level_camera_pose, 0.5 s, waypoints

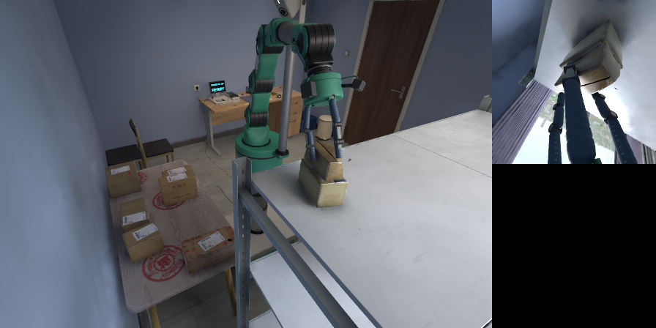R 219 322 562, 12 84 -53, -18 55 82, 70. Camera 1190, 0 53 85, 100 0 0
R555581391512584447482555582070

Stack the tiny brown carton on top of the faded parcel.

R555581391512584446482555582102
